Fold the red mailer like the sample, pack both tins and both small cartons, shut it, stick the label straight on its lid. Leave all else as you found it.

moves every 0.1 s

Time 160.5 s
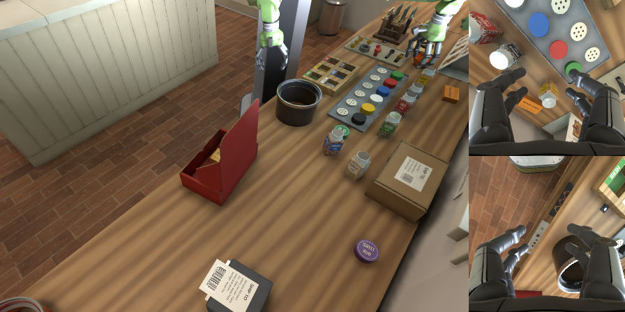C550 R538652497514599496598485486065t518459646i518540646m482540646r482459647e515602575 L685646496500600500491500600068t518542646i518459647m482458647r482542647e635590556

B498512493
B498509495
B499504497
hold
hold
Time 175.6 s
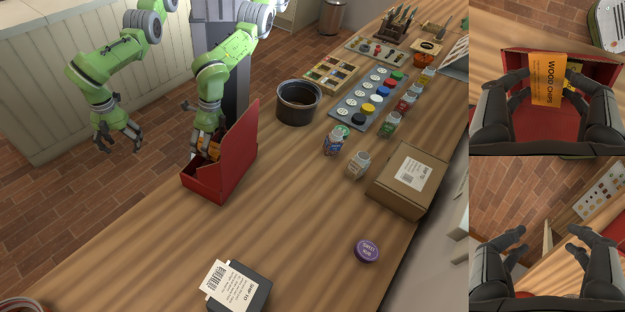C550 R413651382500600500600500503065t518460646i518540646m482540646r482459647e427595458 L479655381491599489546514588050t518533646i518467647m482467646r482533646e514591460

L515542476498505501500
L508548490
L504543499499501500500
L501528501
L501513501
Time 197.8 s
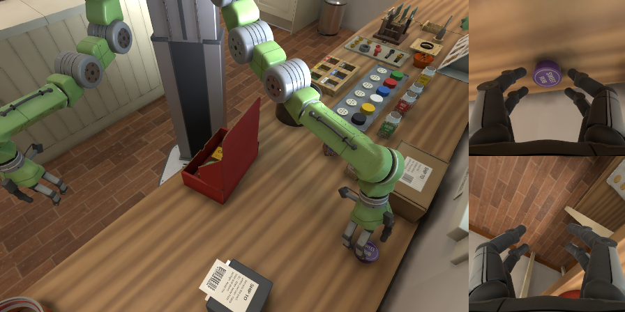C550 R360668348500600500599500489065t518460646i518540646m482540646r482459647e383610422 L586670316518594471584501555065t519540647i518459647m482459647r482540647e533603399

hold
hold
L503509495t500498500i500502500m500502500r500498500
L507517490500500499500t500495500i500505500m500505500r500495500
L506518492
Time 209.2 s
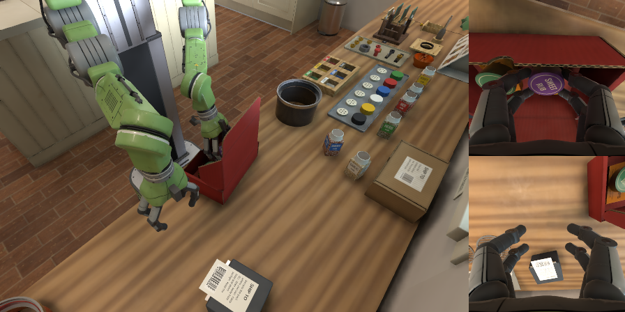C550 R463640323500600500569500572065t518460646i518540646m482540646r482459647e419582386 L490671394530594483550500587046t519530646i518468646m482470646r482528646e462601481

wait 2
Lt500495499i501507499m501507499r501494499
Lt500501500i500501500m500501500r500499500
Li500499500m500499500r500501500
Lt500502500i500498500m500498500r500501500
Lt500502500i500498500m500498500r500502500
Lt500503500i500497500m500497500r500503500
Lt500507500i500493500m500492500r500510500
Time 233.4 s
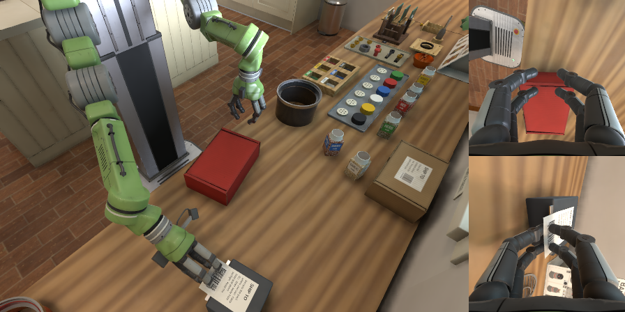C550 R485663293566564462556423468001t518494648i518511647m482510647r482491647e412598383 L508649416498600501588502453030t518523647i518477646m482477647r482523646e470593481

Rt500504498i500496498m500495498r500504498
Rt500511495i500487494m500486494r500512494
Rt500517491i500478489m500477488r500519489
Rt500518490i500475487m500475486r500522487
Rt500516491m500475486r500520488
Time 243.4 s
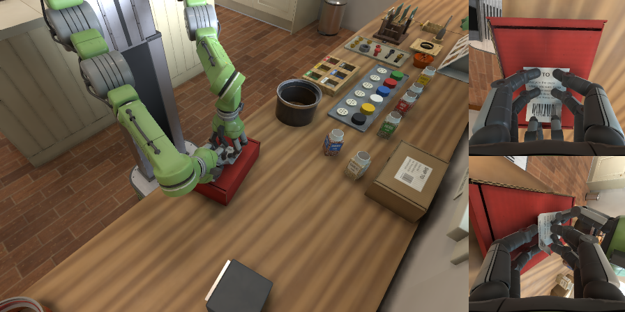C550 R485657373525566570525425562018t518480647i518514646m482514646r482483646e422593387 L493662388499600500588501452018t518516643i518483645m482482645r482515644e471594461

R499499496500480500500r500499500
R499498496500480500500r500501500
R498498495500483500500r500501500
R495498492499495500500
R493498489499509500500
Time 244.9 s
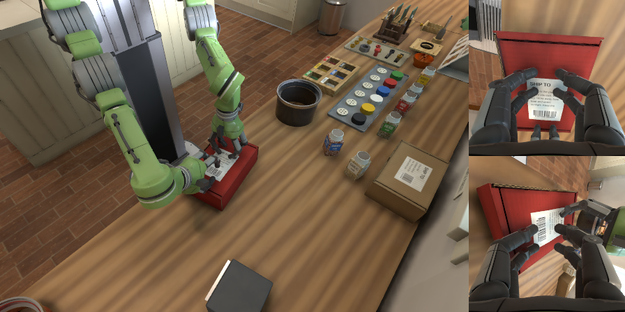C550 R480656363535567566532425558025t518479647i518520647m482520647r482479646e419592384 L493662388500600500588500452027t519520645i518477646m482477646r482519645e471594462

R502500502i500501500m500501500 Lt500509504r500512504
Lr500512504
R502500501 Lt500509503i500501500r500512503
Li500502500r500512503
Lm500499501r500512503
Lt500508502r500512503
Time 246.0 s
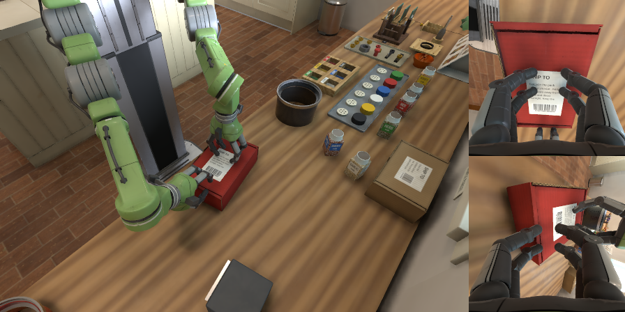C550 R474661352537566565534425557016t518489643i518521647m482521647r482487643e418590376 L492661384499600500586501450036t519529648i518477647m482476647r482530648e471593458

R494525498r500494503 L498507501t500493498m500501500r500497499
R498521504t500486505r500488505 L497507499t500494498r500496499
R499516506t500478508r500481508 L494507492t500497499r500494499
R499513506500500502500t500472510r500475510 L491506486r500493500
Rt500467511r500470511 L489505483r500495501
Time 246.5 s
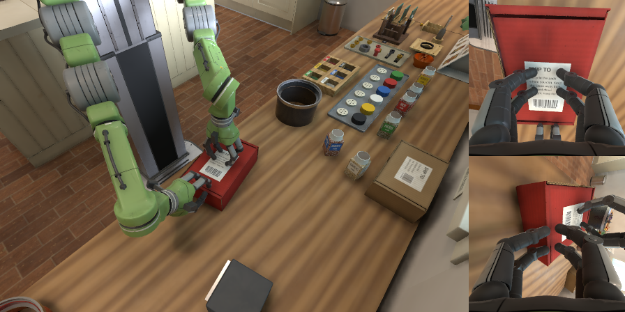C550 R474664351538567564534426558007t518498638i518521647m482521647r482496639e419591373 L489661380499600500586501450029t519522646i518477647m482477647r482524646e471592455

Rt500463511r500466511 L489505483t500501501r500497501
Rt500480505r500477506 L490505483r500499501
Rt500506499r500503499 L489504485t499503501
Rt500513498m500496500r500511497 L488504486r500503502
Rt500511498m500495499r500511497 L491504489t499504502r500504502
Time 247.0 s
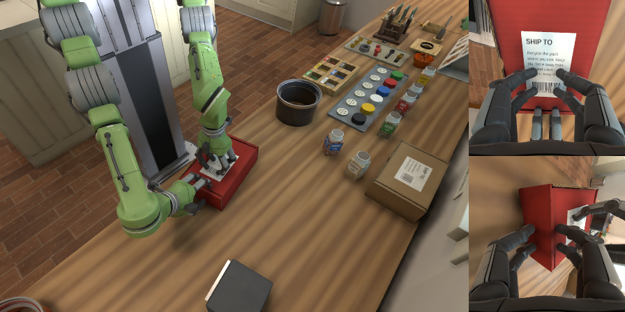C550 R473667352537567565534426557033t518473648i518522647m482524647r482473648e418592374 L484661372499600501586501450029t519521646i518477647m482477647r482519646e470589447

Ri500498499m500495499r500506498 Lr500505502
Rm500494499 Lt500504502
Lr500506501
R500500501500500500500m500493499r500501500 L501500501500500500500t500504501
Ri500498500 L501500501r500506501
Rm500493499
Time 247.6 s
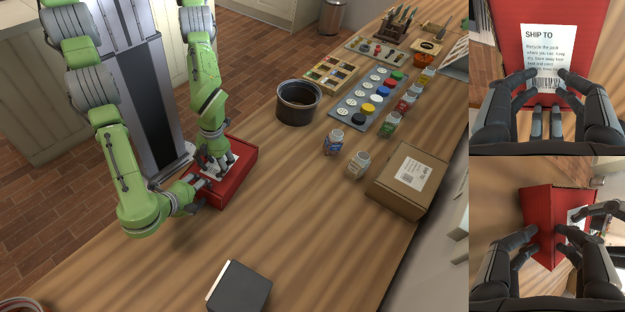C550 R473667352537566565534425557027t518478647i518521646m482524647r482479647e418592374 L483661370500600501586501450032t518524647i518477647m482477647r482524647e470588445

Rm500492498 Lr500502500
Rm500491498 Lt499501500r500501500
Rm500491498 L501502503
R500500503m500491498 L501505504500500501500t500500499
R499501503499500502500m500490498 L501507504r500499500
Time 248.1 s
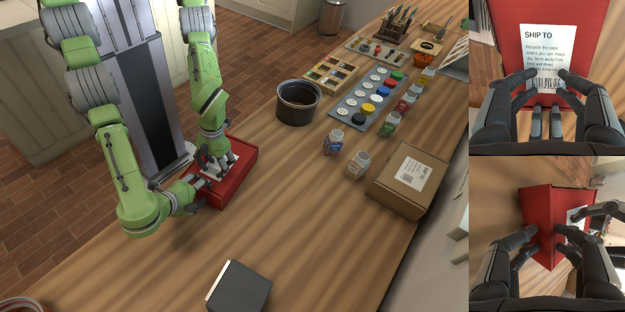C550 R473666352537566565534425557026t518478647i518521647m482522647r482479647e418592374 L484661370499600500586501450032t518524647i518477647m482477647r482524647e470588445

L501507504501500501500t500499500
Rm500490497
hold
Lt501500501
R497494498499500501500t500496500i500504500m500494497r500495500 L501498507t501507501i500494500m500495500r500507501
R491477488497500502500t500490500i500512500m500501498r500490500 L505480514501499502500t501514501i500489500m500489500r500515501
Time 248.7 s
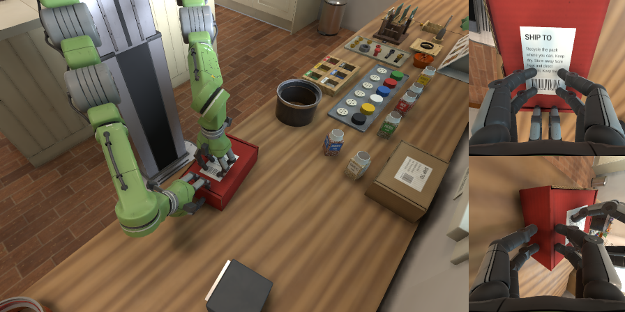C550 R472665351536568564535426558030t518476647i518522647m482519645r482477647e418592374 L484661371499600501586502450036t518526647i518475647m482475647r482526647e470588445

R486463478493500504500t500485500i500517500m500512499r500485500 L513469523501496502500t501520500i500486500m500486500r500520500
R482461473488500507500t500488500i500514500m500518501r500487500 L520473535501493503500t500510500r500512500
R480465473485500508500m500515502 L525485546501492503500r500504500
R480467471483500509500m500509501 L528490549501491503500t499498500r500499500
R484474476486499507500 L528492549502491503500r500498500
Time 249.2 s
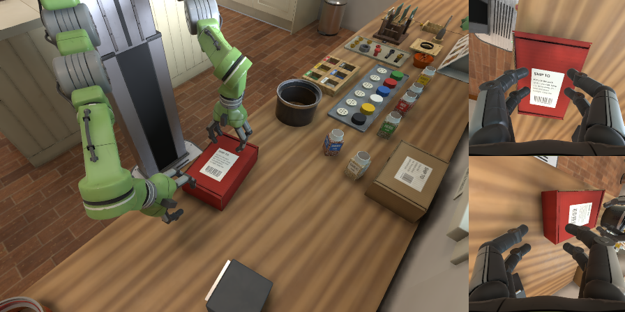C550 R463647335527585545543447573059t518463647i518537647m482537647r482463647e414586377 L495650391494600501592506461061t518539647i518463647m482462647r482539647e473588461

R492486487493499504500 L528493548502491503500
L528494547502491503500
L528493548502491503500
L528492549502490503500
L528492549502490503500
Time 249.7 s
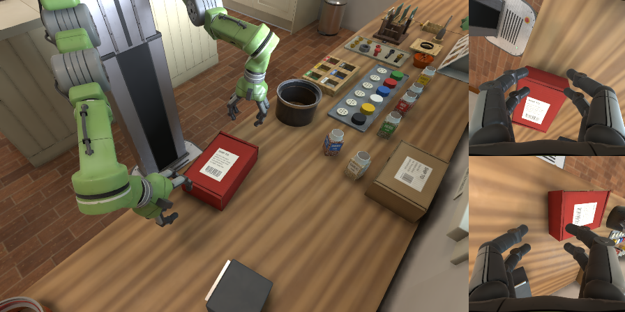C550 R461646333525587543544450575059t518463647i518538647m482538647r482463647e414584377 L509647414488599502597512477060t518539647i518462647m482462647r482539647e473588476

L522494540502492503500e502500515
L512497522e502502506
L504499507
hold
hold
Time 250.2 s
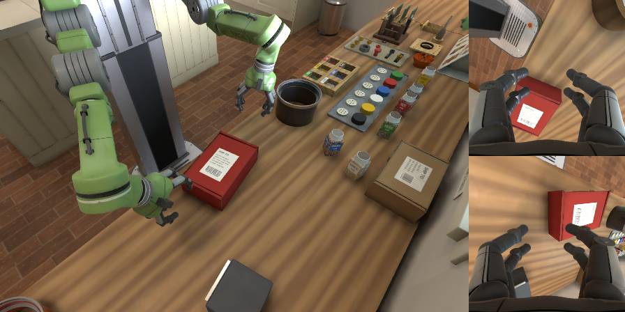C550 R461646333525587543544450575059t518463647i518538647m482538647r482463647e414584377 L514646422486599503597515482060t518539647i518462647m482462647r482539647e474588480

hold
hold
R498498501
hold
hold
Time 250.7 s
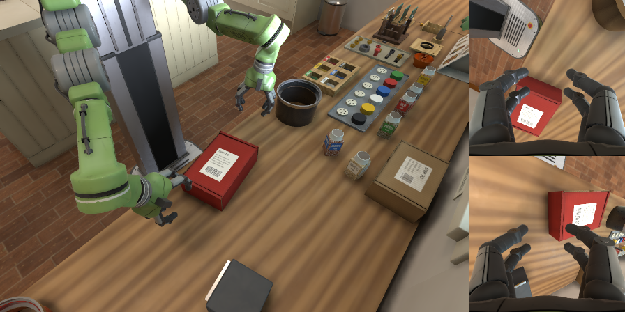C550 R461645333525587543544450575059t518463647i518538647m482538647r482463647e414584377 L514646422486599503597514482060t518539647i518462647m482462647r482539647e474588480

hold
hold
hold
hold
hold
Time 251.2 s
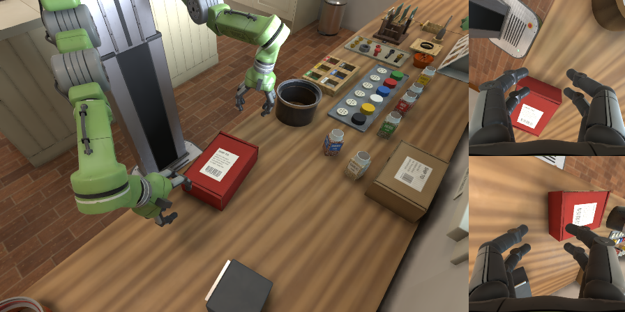C550 R461645333525587543544450575059t518463647i518538647m482538647r482463647e414584377 L514646422486599503597514482060t518539647i518462647m482462647r482539647e474588480

hold
hold
hold
hold
hold
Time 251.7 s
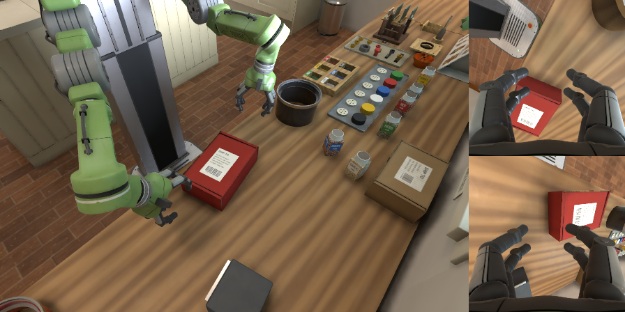C550 R461645333525587543544450575059t518463647i518538647m482538647r482463647e414584377 L514646422486599503597514482060t518539647i518462647m482462647r482539647e474588480

done
